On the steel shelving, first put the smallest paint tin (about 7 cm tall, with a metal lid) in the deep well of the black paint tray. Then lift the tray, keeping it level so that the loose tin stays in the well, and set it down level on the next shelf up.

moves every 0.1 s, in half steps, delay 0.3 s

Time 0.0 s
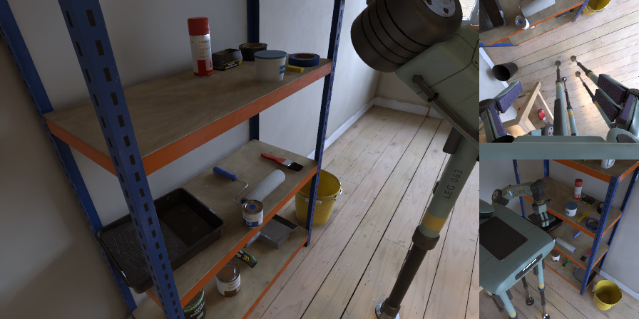C533 R586532418500600502587499550120e551515347

hold
R496506500
R491514501502500501500
R480532500505500504500
R470550500508500506500
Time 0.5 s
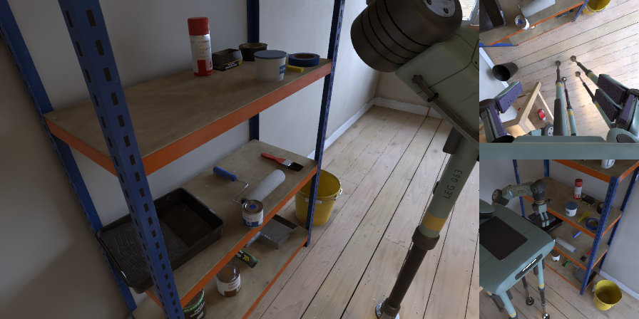C533 R586532418500600502587499550120e551515347

R460566503512498507500
R451578503514498508500e462550460
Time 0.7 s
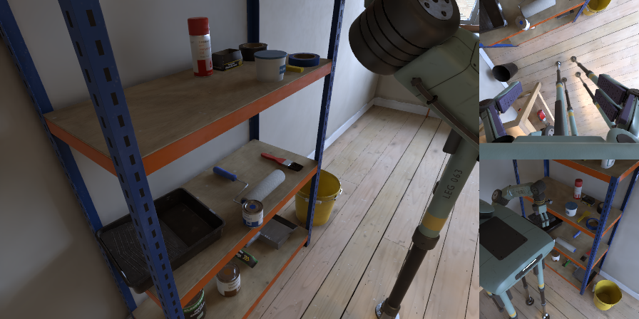C533 R585535419500600502587499550120e550516346

R447586502515500511500e461556458
R447586502515500511500e466556453
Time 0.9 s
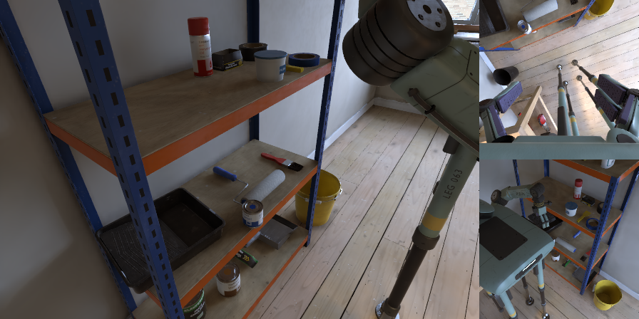C533 R581541419497600506587499550120e548519344

R445590501515498511500e469558450
R445588501516498509480
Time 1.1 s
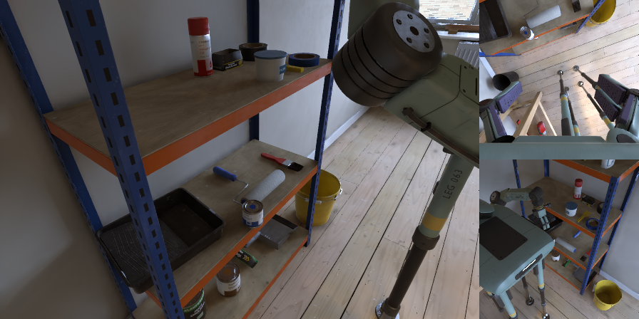C533 R576550419494599511586500551120e544524339

R445590503516500509500
R447588502515500511500
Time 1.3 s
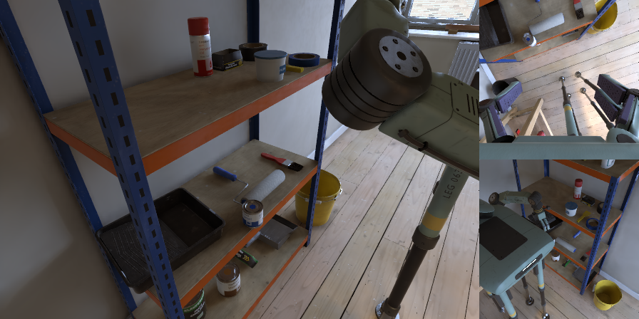C533 R570559419490598517586500551120e540530334

R445588501515498511500
R445586501516498509500e487568453
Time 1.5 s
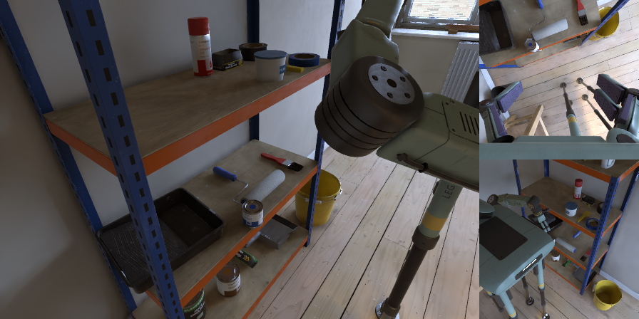C533 R564569420486597522586500551116e537536329

R445586501516500509500
R445588501515500511500
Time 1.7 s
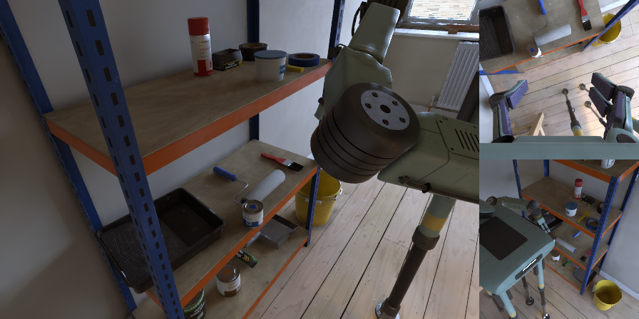C533 R558579420483595527586501551101e535542324

R445588501515498511500
R447586502516498509500
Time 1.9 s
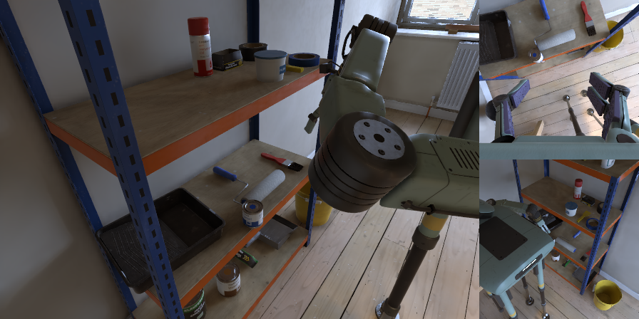C533 R552588420480592533585500552100e533549319

R445590501516498509500
R448588500515498511500
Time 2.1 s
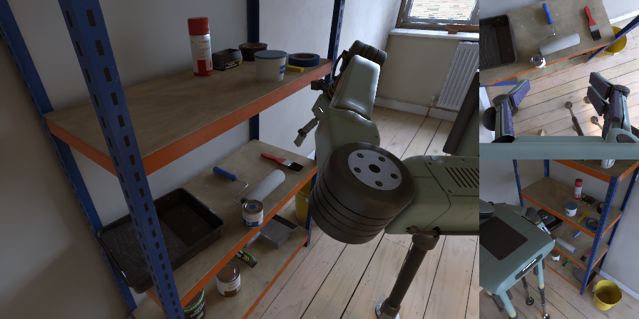C533 R546598420476589538585501552100e533557314

R446588499515498511500
R444590500515498511500
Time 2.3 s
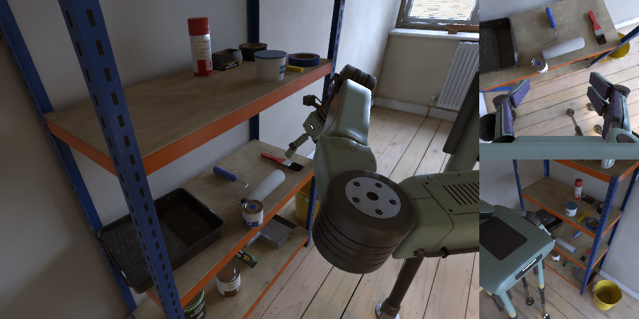C533 R540607420473586543585500553100e533563309

R444588500516498509500
R445590501516498509500
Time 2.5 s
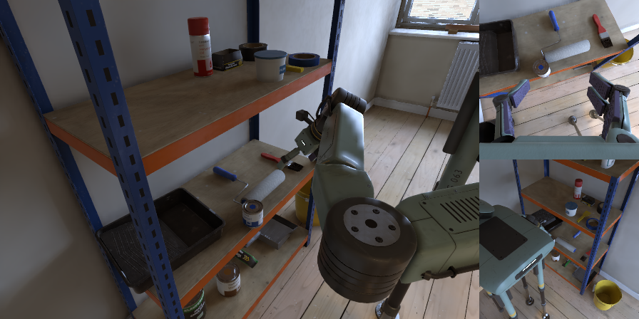C533 R535617421470583547585501553100e534570305

R445588501515498511500
R446588499515498511500
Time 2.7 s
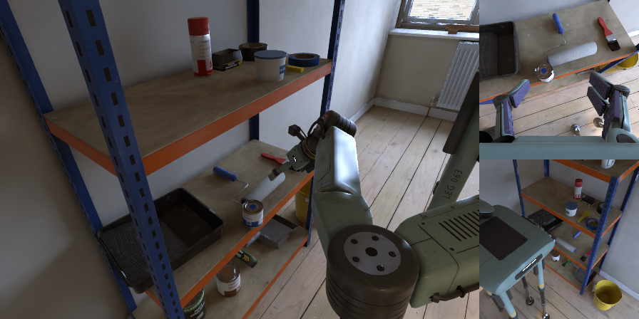C533 R529626421467579552584501554100e535578301

R449582498516498509500
R455570498512498507500
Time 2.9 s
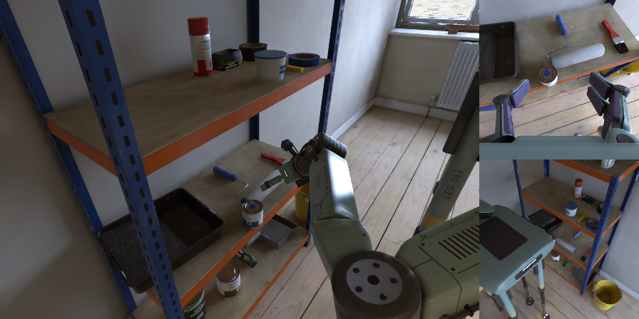C533 R525634421465576555584500554100e538587297

R466554499508498506500
R477536499507500505500
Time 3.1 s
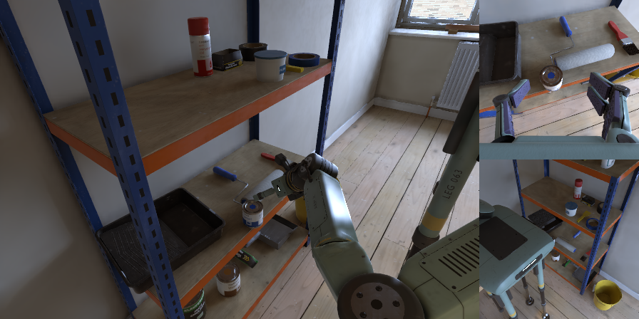C533 R518645421461570560584500555100e541595295

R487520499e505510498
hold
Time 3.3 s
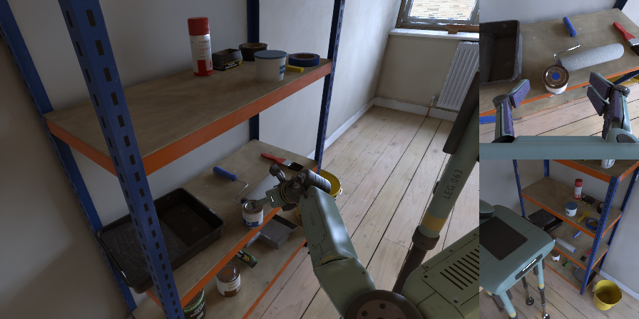C533 R513652421459566563584500555100e544602293

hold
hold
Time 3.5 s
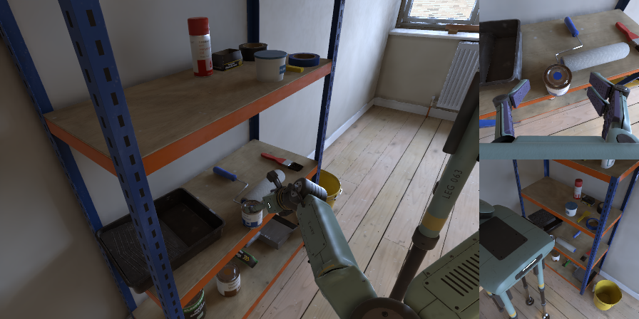C533 R512655421458564564584500555100e546605292

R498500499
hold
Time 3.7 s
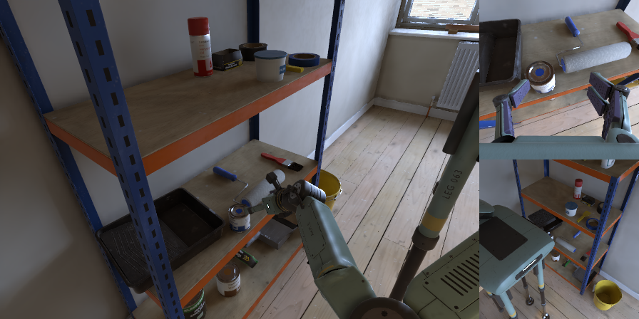C533 R511656421458564564584500555100e546605292

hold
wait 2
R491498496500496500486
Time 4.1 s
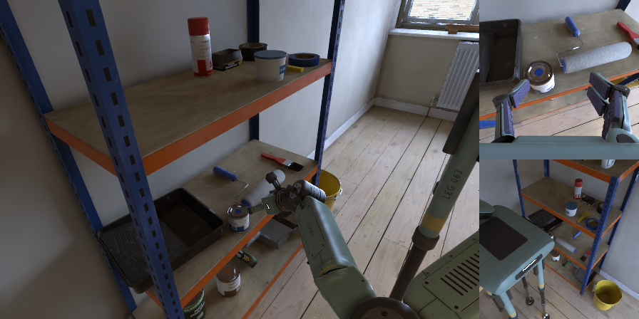C533 R511656421458564564584500555100e546605292

R477496493500492500500
R461498490500488500500
R450504490500486500500
R454516496500488500500
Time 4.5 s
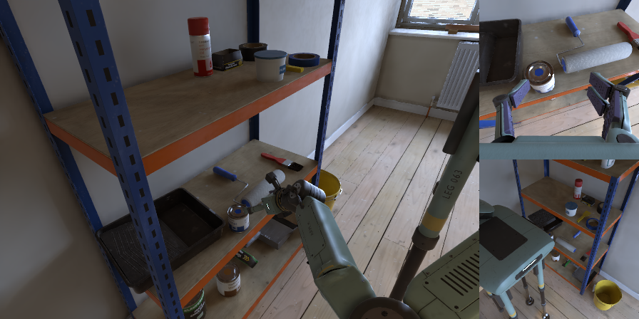C533 R510656421457564564583500556100e546605292

R463528506500492500500e498512521
R471538516e497516527
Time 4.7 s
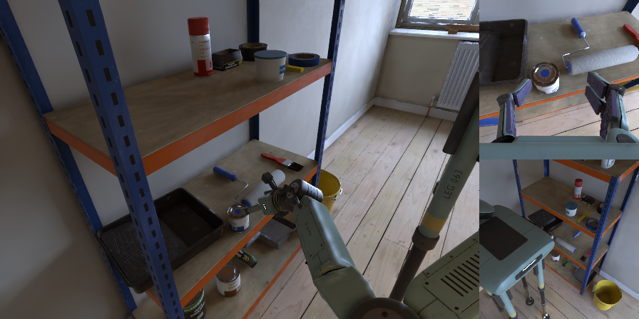C533 R506655420455564562581500559090e546606293

R479544519e499518528
R485542520e502520527
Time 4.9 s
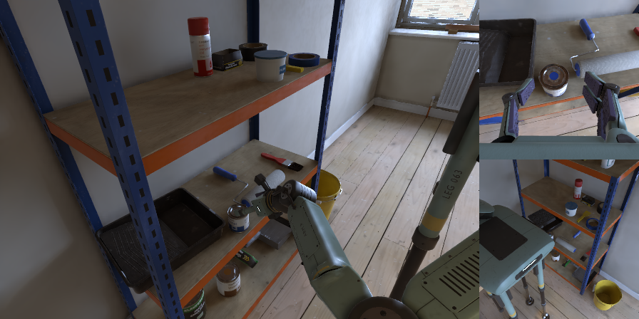C533 R501657419452565559578500563086e546607294

R486538518e502518527
R486532518e501516524
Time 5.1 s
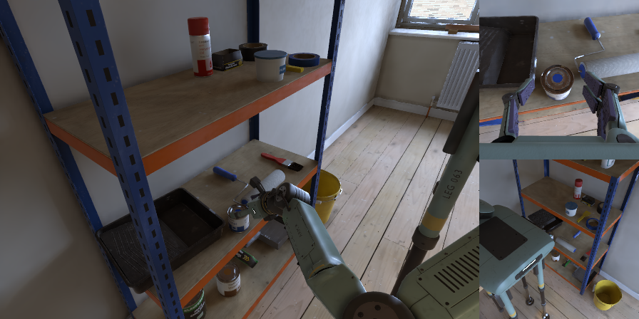C533 R498661421451565559577500564086e546608297

R487530516e499514523
R487526514e500510522
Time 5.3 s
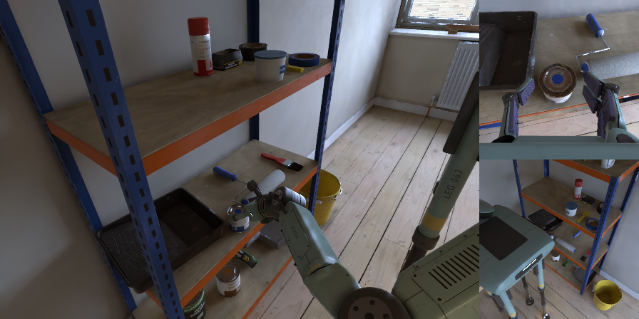C533 R496666423451565559577500564086e546610300

R488524512e500508520
R492516510e500506515
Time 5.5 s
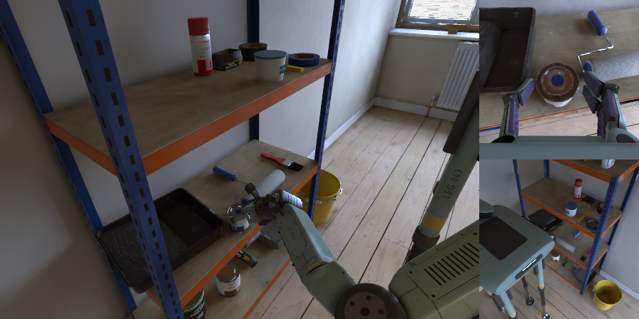C533 R494669425451565559577500564086e546612303

R495510507e501506509
R497504503e500504504
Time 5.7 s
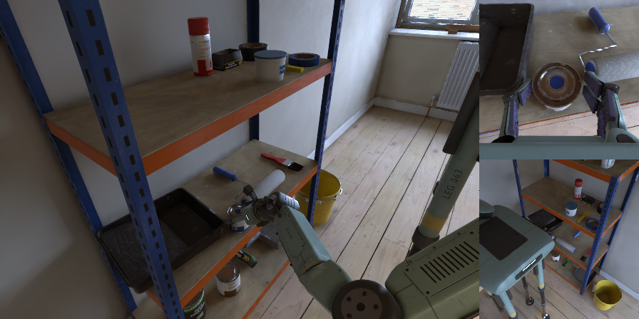C533 R493672426451565559577500564086e546613305

Re500502500
hold
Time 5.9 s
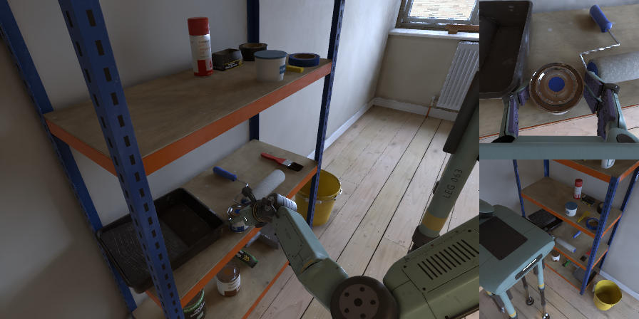C533 R492674428451564559577500564086e546614307

R501500498500500500460
R500500500500500500460
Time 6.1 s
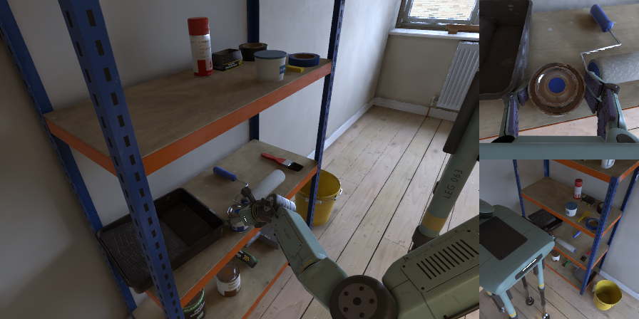C533 R492675428451564559577500564086e546614307

R500500500500500500460
hold
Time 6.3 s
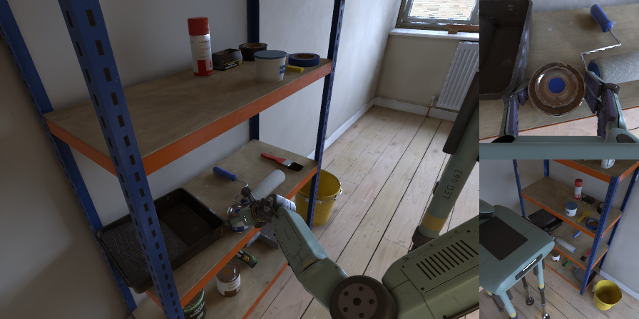C533 R492675428451564559577500564086e546614307

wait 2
R500500500500500500460
R502500501500500500460
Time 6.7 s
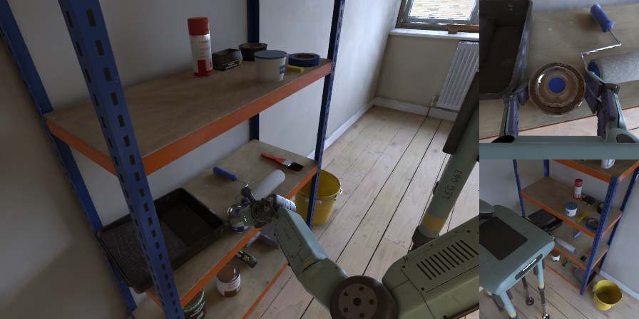C533 R492675428451564559577500564086e546614307

R502500501500500500490
R500500500500500500490
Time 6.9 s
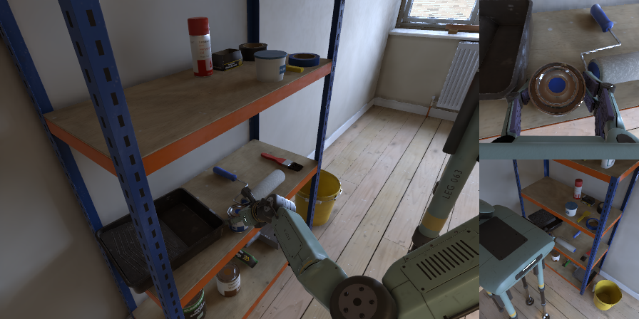C533 R492675428451564559577500564076e546614307

R500500500500500500490
hold
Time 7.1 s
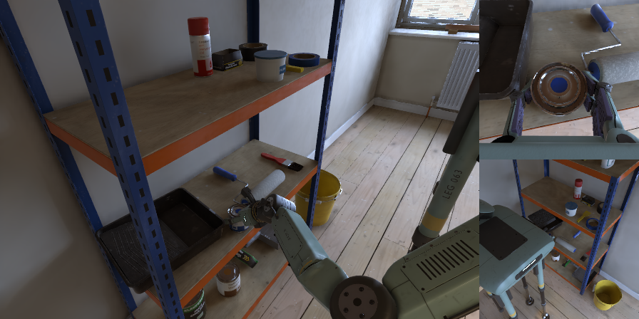C533 R492675428451564559577500564073e546614307

hold
hold
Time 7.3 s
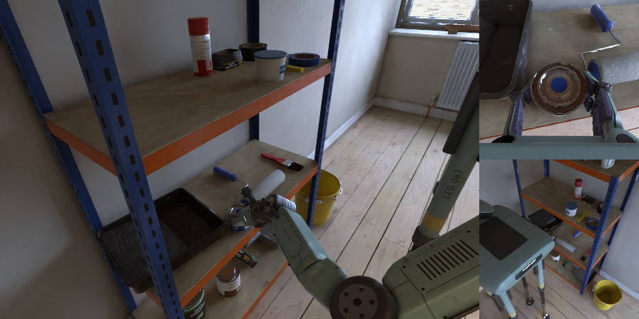C533 R492675428451564559577500564072e546614307

hold
R500492500
R500482500
R497462501
R500446500e486470492
R496430498e480456491
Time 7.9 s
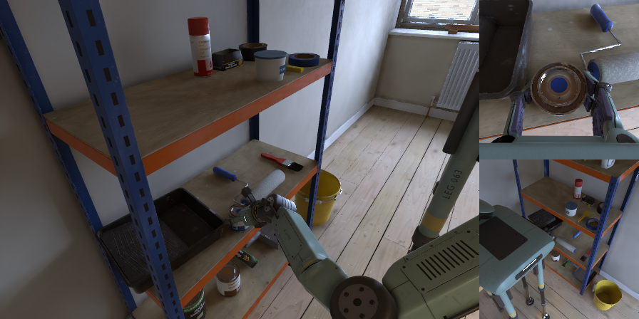C533 R492675428451564559577500564072e546614307

R489422500e477452493
R474428500e477452499
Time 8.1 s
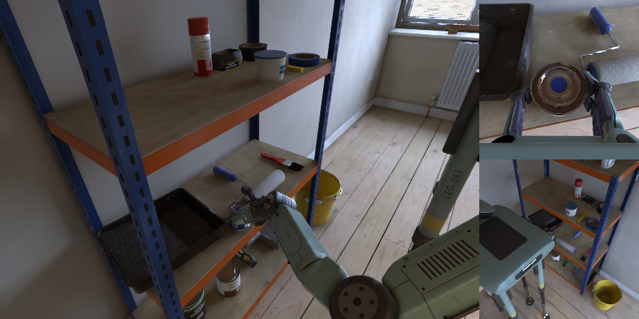C533 R492671428451564559577500564072e545613307

R457440499e479452504
R435456499502498501500e479454513
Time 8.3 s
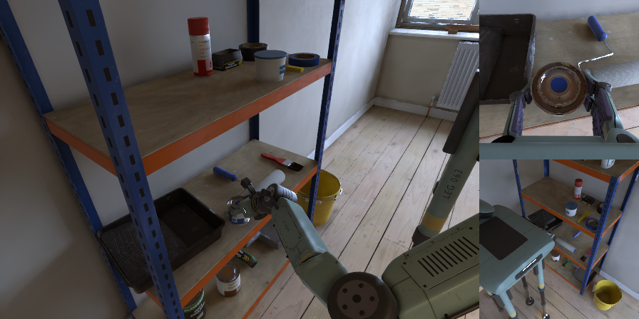C533 R492664428451564559577500564072e543608305

R422474500
R409490499500496500500
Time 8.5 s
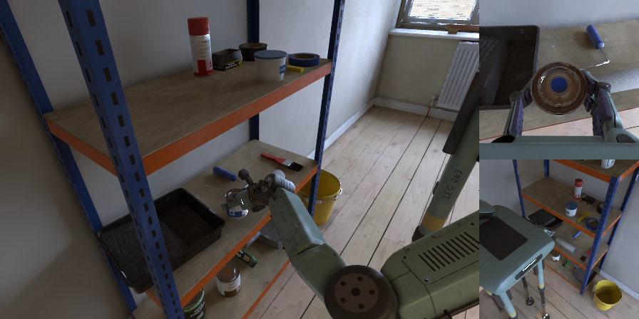C533 R489656428451565559577500564072e541603305

R403500498
R401504498499496502500
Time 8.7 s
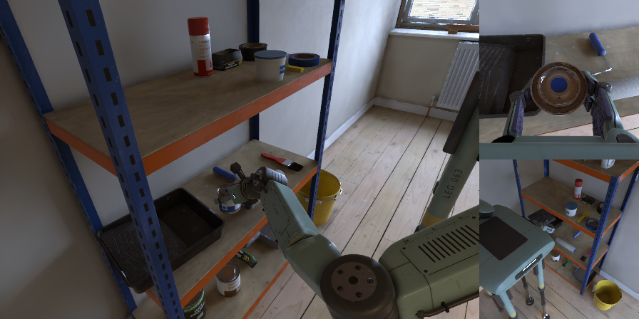C533 R485652428451564559577500564072e539598306

R402504496
R415504497499496502500
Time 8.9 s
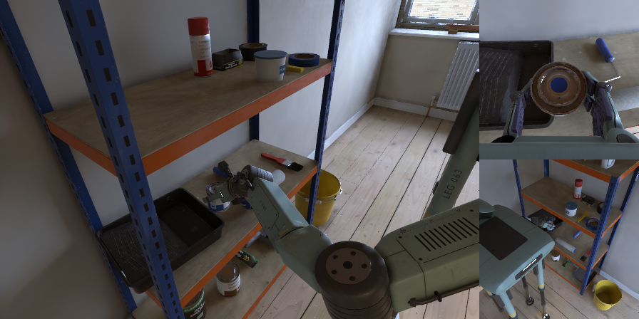C533 R473650428450565558576499565072e537595310

R432504497
R451502499
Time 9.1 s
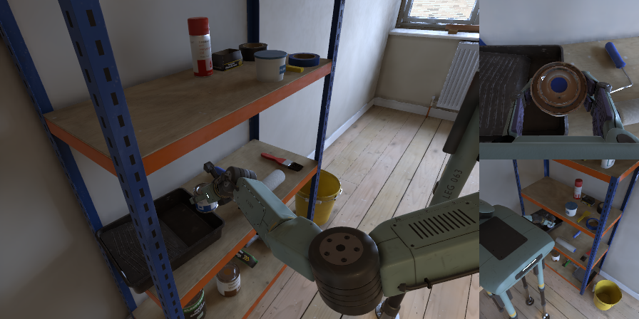C533 R462651428450565557575500566072e535592315

R468500498502498501500
R486500498
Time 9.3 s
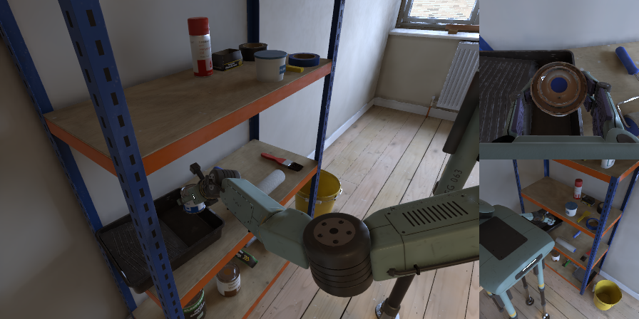C533 R453651428449565557574500567072e534591320

hold
hold
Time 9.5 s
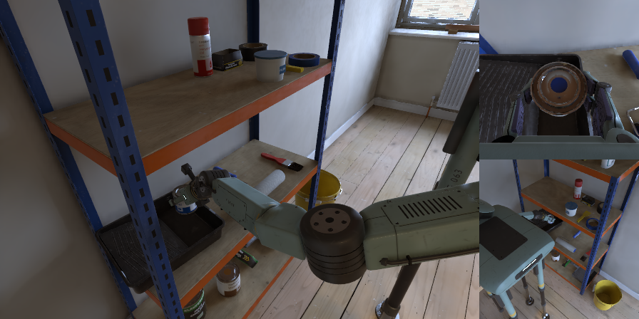C533 R447652428448564556574500567072e534590325

R502500501
hold
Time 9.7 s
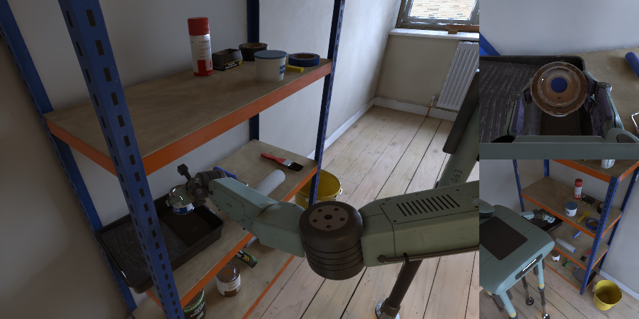C533 R445652428448564557573500568072e534591326

hold
R500506500
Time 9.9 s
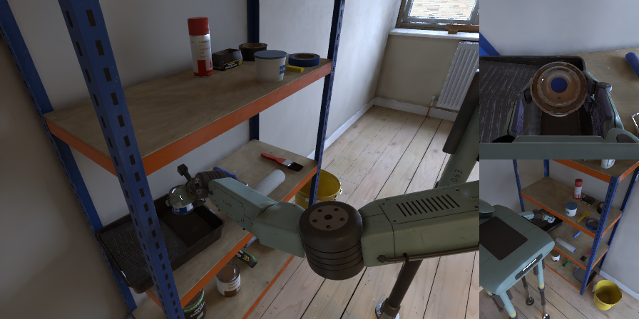C533 R445652428448564557573500568072e534591326

R500514500
R502530501e499508513
R503542499
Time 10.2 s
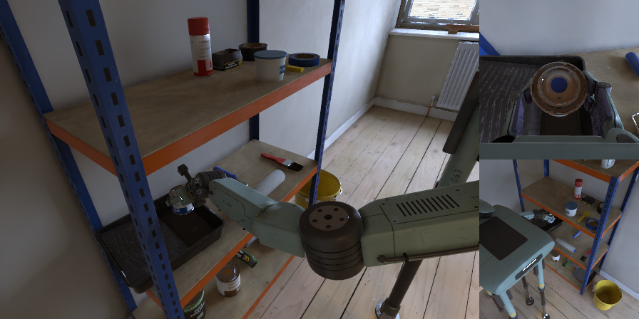C533 R445652428448564557573500568072e534591326

R501552498
R501560498
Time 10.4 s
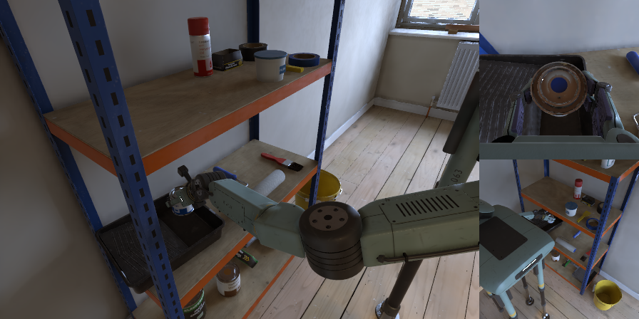C533 R445653428448564557573500568072e534591327

R500556500
R500548500
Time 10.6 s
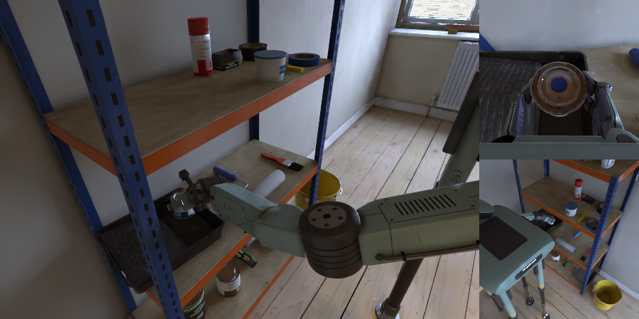C533 R445658428448564557573500568072e534593328

R501534498
R500522500
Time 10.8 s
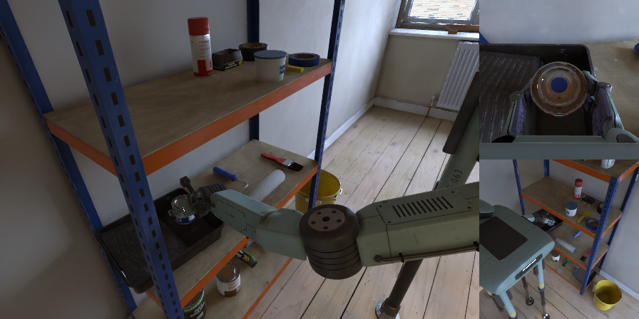C533 R445663428448564557573500568072e535596330

R498512499498500499500
R500508500498500499520
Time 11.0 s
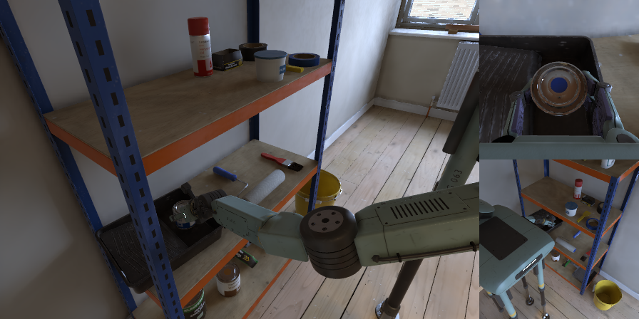C533 R445670428448564557573500568072e537599332

hold
hold
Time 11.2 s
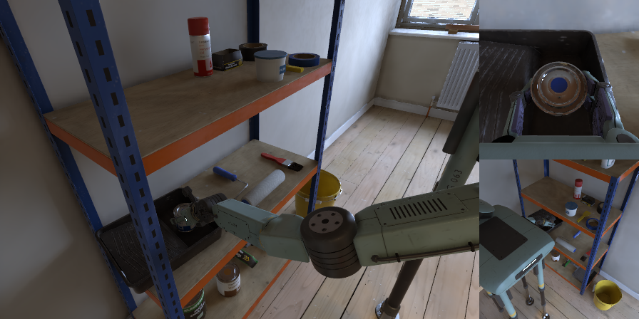C533 R445673428448564557573500568072e537601334

hold
hold
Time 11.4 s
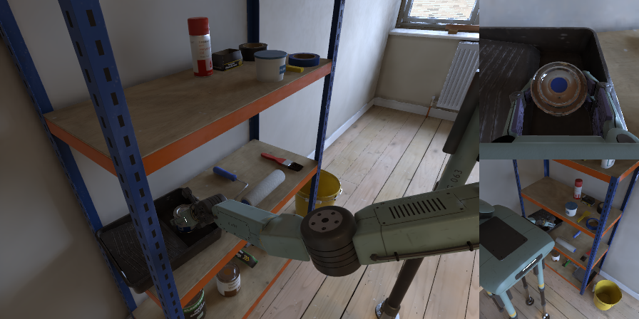C533 R445674428448564556573500568074e538601335

hold
hold
